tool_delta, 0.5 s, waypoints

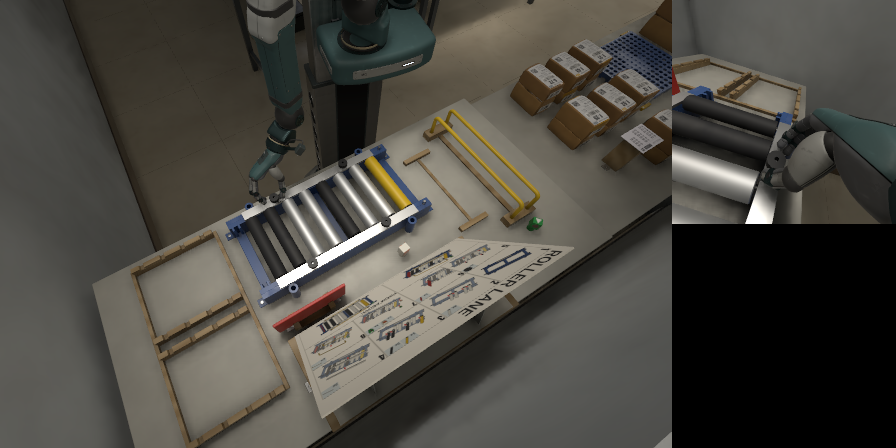R -208 816 492, 15 90 -41, -93 -2 -37, 37, tips 20 20 125, 21 73 125, 5 71 126. Base. Camera 902, -3 90 44, 100 3 0

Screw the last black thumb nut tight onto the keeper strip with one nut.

R504499503512467461504t500500500i500500499m498509496
